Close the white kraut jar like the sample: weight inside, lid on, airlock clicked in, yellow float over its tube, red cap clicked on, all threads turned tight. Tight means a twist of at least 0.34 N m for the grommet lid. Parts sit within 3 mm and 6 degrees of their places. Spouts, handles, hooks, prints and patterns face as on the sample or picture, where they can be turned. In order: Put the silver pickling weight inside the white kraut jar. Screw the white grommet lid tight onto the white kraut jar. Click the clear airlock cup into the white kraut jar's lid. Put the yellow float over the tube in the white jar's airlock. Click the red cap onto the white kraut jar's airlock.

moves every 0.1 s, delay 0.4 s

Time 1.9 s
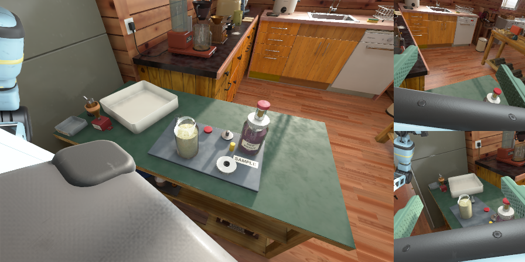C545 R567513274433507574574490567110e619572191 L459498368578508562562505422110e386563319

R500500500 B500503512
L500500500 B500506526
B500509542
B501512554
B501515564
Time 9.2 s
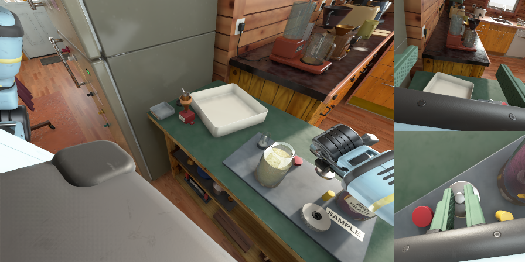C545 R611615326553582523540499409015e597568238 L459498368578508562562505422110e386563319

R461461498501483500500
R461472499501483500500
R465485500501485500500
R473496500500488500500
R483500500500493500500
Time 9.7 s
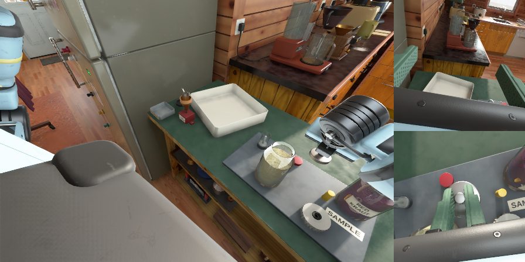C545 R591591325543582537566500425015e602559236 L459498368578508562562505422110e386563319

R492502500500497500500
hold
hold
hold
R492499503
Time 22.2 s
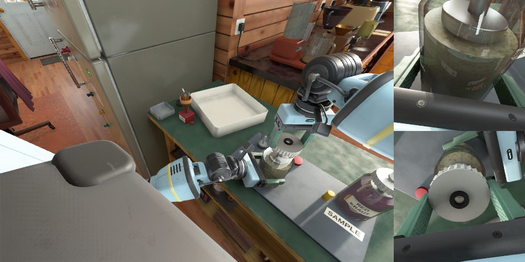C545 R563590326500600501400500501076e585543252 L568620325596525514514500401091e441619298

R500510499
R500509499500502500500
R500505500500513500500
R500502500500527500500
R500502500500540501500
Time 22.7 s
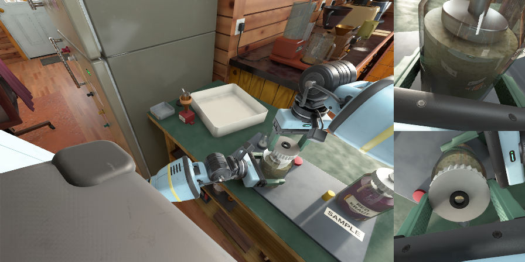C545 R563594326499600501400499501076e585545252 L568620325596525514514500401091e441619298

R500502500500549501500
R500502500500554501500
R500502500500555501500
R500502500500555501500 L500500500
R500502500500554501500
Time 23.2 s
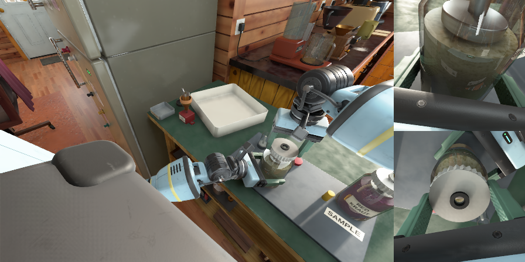C545 R563596326499600501410499544075e585546252 L568620325596525514514500401091e441619298

R500502500500555501500
R500502500500554501500
R500502500501555501500
R500502500501554501500
R500502500501554501500
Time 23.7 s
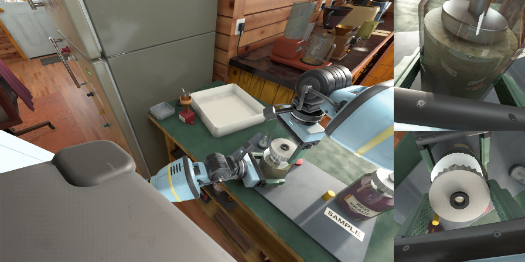C545 R563596326500600501488499599075e585547252 L568620325596525514514500401091e441619298

R500502500501555501500
R500502500501555500500
R500502500500555500500
R500502500500555500500
R500502500500555500500
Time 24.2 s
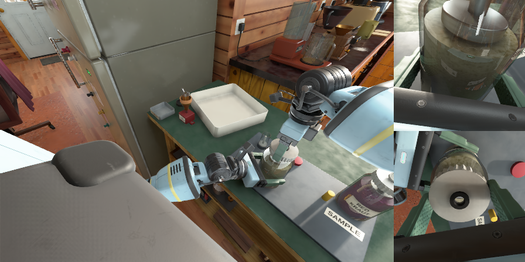C545 R563596326499600501577500564075e585548252 L568620325596525514514500401091e441619298

R500502500500555500500
R500502500500554500500
R500502500500554500500
R500502500500555500500
R499502500500555500500
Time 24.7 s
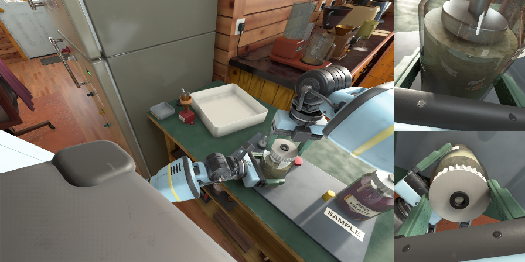C545 R563596326500600501595501469075e584549252 L568620325596525514514500401091e441619298

R499502500500554500500e498508500
R499502500500555501500
R499502500500555501500
R499502500500554501500
R499502500500552501500
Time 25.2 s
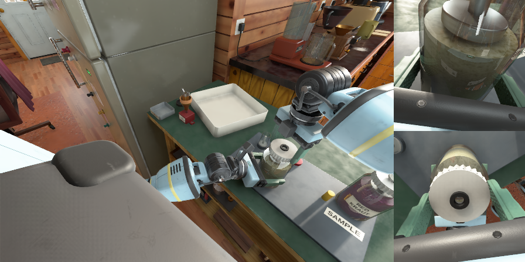C545 R563596326500600500526500403075e584550252 L568620325596525514514500401091e441619298

R499502500500542501500
R499502500500530501500
R499502500500516501500
hold
hold
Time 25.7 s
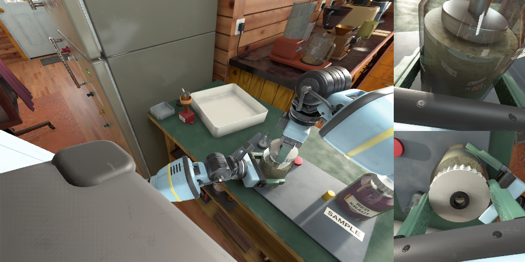C545 R563597326500600500436500423075e583553252 L568620325596525514514500401091e441619298

R499501500500501501514
R499500500500498500500
R500500501500486500500
R500499501500473500500
R500500500500460501500
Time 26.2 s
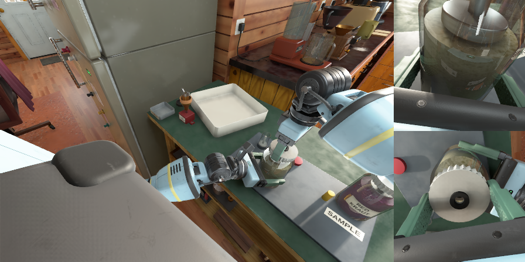C545 R563597326499600500422500438075e583554252 L568620325596525514514500401091e441619298

R500500500500450500500
R501500500501446500500
R500499500501444500500
R500500500500445500500
R500500500500445500500
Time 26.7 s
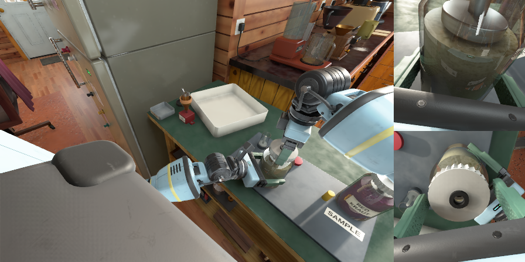C545 R563597326499600500458499409089e583553252 L568620325596525514514500401091e441619298

R500500501500445500500
R500500501500444499500
R499500500500445499500
R500500500500444500500
R501500500500445500500
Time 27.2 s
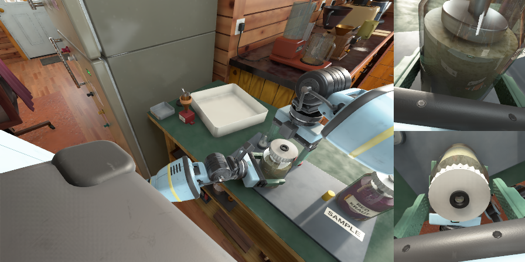C545 R563597326499600500556501417089e584551252 L568620325596525514514500401091e441619298

R500500500500444500500
R499500500500445500500
R499500500500445500500
R500500500500445500500
R500500500500445500500
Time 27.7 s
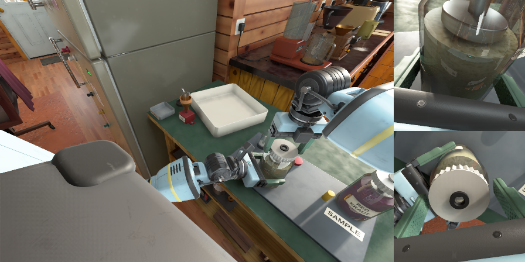C545 R563597326500600501600500504089e584549252 L568620325596525514514500401091e441619298

R500500499500444500500
R500500499500446500500
R500500500500457500500
R500500500500470500500
R500500500500485500500
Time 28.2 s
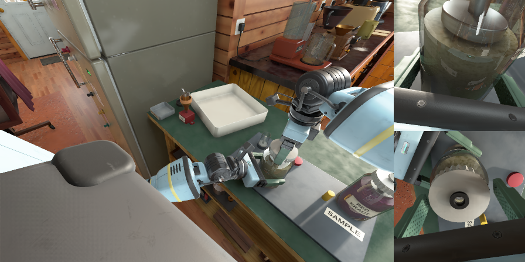C545 R563597326499600501548499588089e585548252 L568620325596525514514500401091e441619298

R500500500500495500500
hold
hold
R500500500500500500460
R500500500500500500460
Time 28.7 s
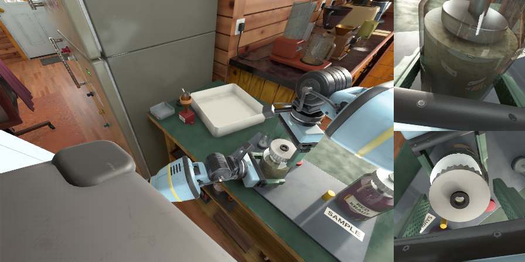C545 R563597326499600501492499600089e585547252 L568620325596525514514500401091e441619298

R500500500500500500460
R500500500500501500460
R500500500500501500490
R500500500500500500490
R500500500500500500490
hold
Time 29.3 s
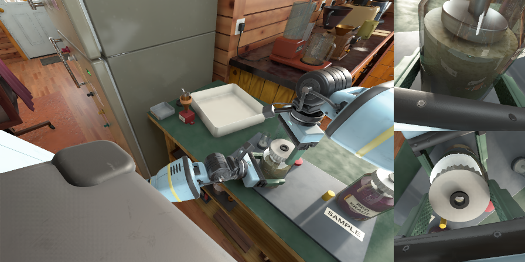C545 R563597326499600501492499600074e585547252 L568620325596525514514500401091e441619298

R500500500500507500500
R500501500500520500500
R500501500500533500500
R500501500500545500500
R500501500500551500500
R500501500500554501500
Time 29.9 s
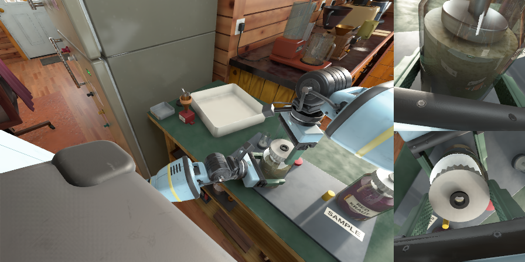C545 R563597326499600501500499600074e585547252 L568620325596525514514500401091e441619298

R500501500500554501500e499506500
R500501500500553501500
R500501500500554501500
R500501500500554501500
R500501500500554501500
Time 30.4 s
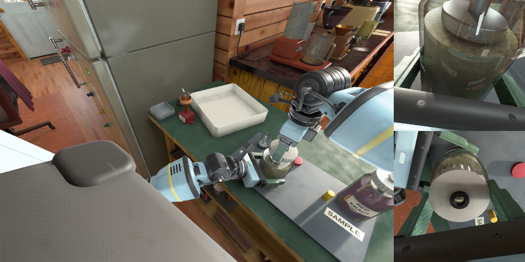C545 R563597326500600501576500564074e585548252 L568620325596525514514500401091e441619298

R500501500500554501500
R500501500500554501500
R500502500501553501500
R500502500501554500500
R500502500500554500500
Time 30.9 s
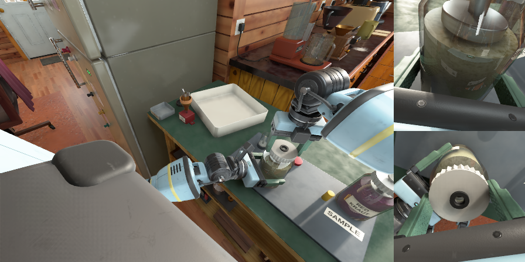C545 R563597326500600500596500471074e584550252 L568620325596525514514500401091e441619298

R499502500501554501500
R499502500501553500500
R499502500500554500500
R499502500501554500500
R499502500501545500500
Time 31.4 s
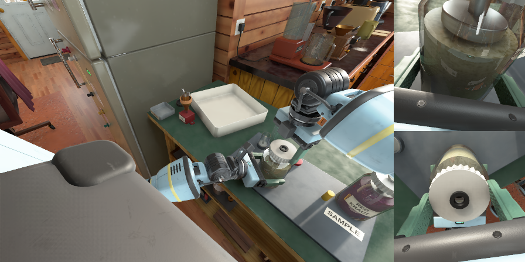C545 R563597326500600500528500404074e584551252 L568620325596525514514500401091e441619298

R499502500501531500500
R499502501501519500500
hold
hold
hold
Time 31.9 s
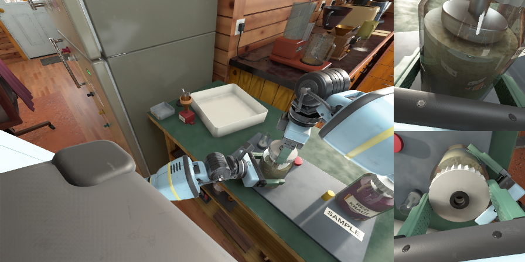C545 R563598326499600500444499417074e583553252 L568620325596525512512500401091e441618299

R500501501500500500518 L501500502500495500519
R500500500500496500500
R500499500501496500500
R501498500 L499500499
R501492500 L492499499
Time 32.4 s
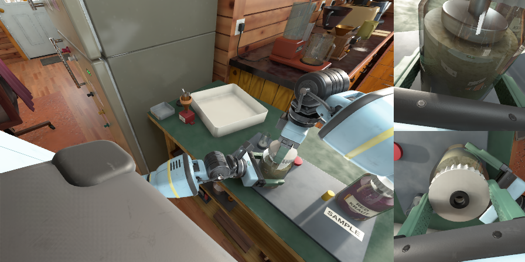C545 R563598326499600500438499422076e584553252 L568620325596525510510500401091e440617302

R500484500 L484497499
R500480500503501500500 L471495497499500502500e473498501
R503479498506501499500 L461493498499499505500e465495503
R512474491511502498500e526499482 L459493511498498509500
R520469483515502498500 L464494525496497513500
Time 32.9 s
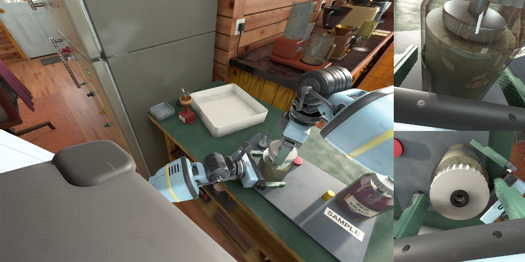C545 R563595326499600500442500419092e584553252 L566619325596525514514500401110e440619298

R528470474515502498500 L474495540496496514500
R532474469514502499500 L485496548496495514500
R533475467513502499500 L501496550496494513500
R533475466513501499500 L515496549496493512500
R533474467513501499500 L529497541496492512500
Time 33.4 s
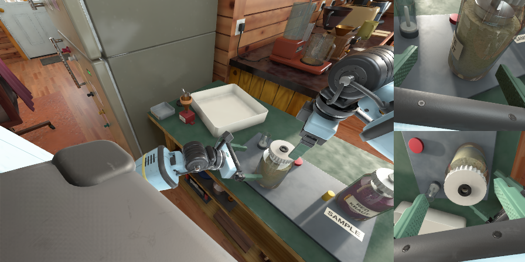C545 R569581321502598519440517422092e595550245 L547617331590540516518498402110e425614302

R534473466513502499500 L536497534497491512500
R533474466513502499500 L539499522498492511500
R532474467513501499500 L537500513498492509500
R530475469512501499500 L528500505499494507500
R527478473510501500500 L517499500500496505500
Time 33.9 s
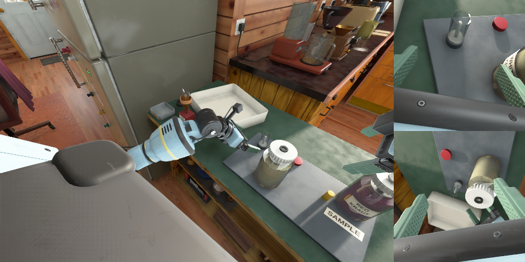C545 R587567303506590543438537431092e614551220 L553615356576561523531497405110e439605317

R519484481507501500500 L507500499
R511490488505500500500
R505496495502500500500
hold
hold
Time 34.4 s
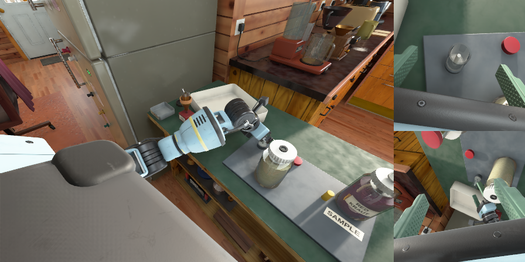C545 R603554286509578562437552443092e623552194 L568614361564571529541500409110e462599320

hold
L505505502500500500460
L509511504500500500460
L511518505500500500460
L510521505500500499465
L508519504
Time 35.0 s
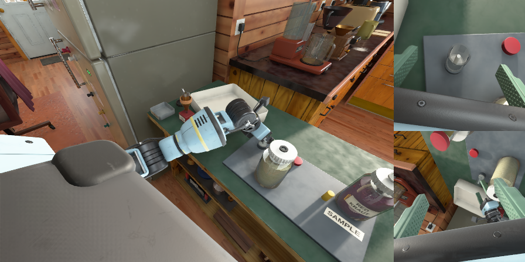C545 R605552284509576564437554444092e624552188 L568615361564571529541500409110e463599320

L506514502
L503506501
hold
hold
L500500500500500500460
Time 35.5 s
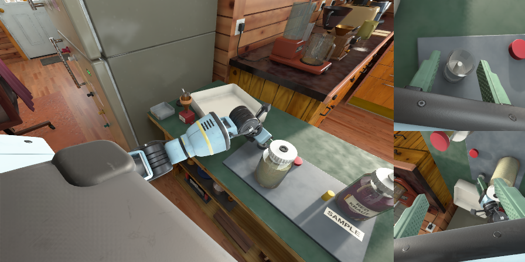C545 R605552284509577564437554444092e624552188 L573623363565571529541500409052e467599318

L500500500500500500460
L500500500500500500460
L500500500500500500464
hold
hold
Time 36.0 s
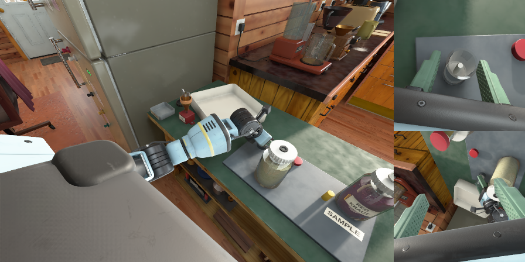C545 R605552284509577564437554444092e624552188 L574625364565570529541500409043e468599318

L500491500
L500480500
L499464497500501500500
L497455492
L494449485
L492450478
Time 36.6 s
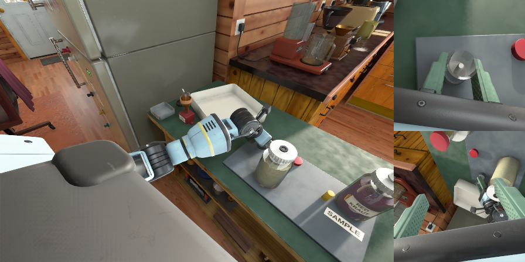C545 R605552284509577564437554444092e624552188 L574624363565570529541500409032e468599318

L491452472500501500500
L490454468e503495504
L490458464
L491462461
L492474458
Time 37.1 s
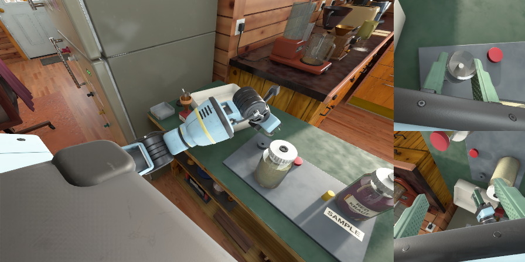C545 R605552284509577564437554444092e624552188 L571600357565570529540500409032e467594323

L494487459e501495503
L496497467e498496503
L497501480
L499503491499500500500
L500502497
